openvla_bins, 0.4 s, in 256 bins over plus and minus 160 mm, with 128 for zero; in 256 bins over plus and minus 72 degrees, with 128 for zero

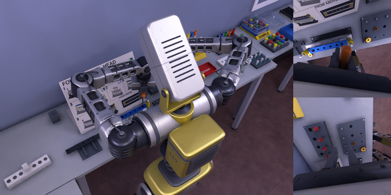R 151 -120 1480, -3 65 76, 56 64 -52, 26. L -19 -7 1349, -3 65 76, 99 -7 10, 15. Base. Camera 1216, 3 -65 -76

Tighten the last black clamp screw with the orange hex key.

128 128 128 128 128 128 61 130 128 127 125 183 191 0 128 128 128
